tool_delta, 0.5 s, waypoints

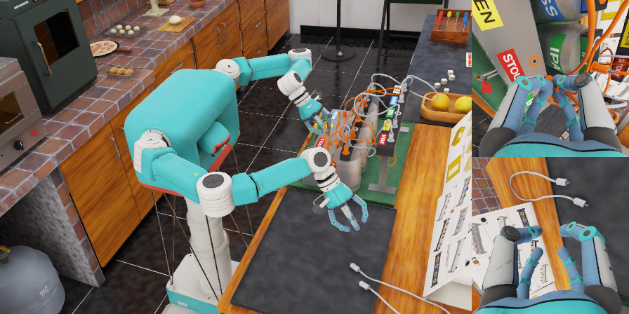R 228 974 959, 46 79 -40, 5 43 90, 36, tips 0 -24 123, 25 0 123, 0 25 124, -25 0 123. L 217 973 1433, 53 77 -35, 85 -47 26, 5, tips 0 13 121, 4 0 117, 0 -5 116, -16 0 122. Base. Camera 1138, -7 59 80, 99 11 0

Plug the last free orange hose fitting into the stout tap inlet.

R500500500500500500501t500500501i501500500m500500500r500500501 L507493517500500500495t500478485i479500483m500522484r534500473 B500500500
